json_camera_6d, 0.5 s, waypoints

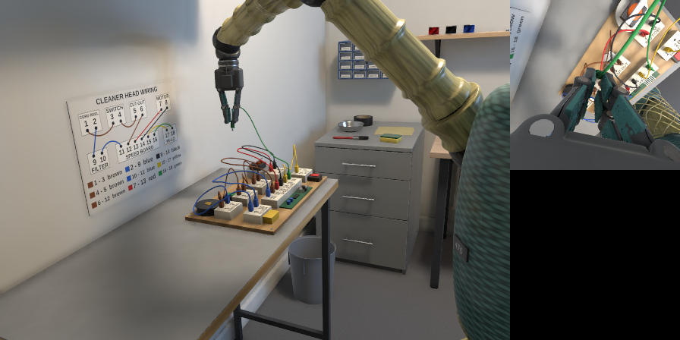R -74 -166 1315, 4 97 24, 99 -1 -14, 11. Camera 499, -6 -95 -31
{"arm": {"position": [-0.074, -0.166, 1.315], "rotation": [0.131, -0.242, 0.962, 0.991, -0.008, -0.137], "gripper": 0.011}}

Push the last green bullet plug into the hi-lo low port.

{"arm": {"position": [0.041, -0.171, 1.341], "rotation": [-0.279, -0.543, 0.792, 0.960, -0.141, 0.241], "gripper": 0.000}}
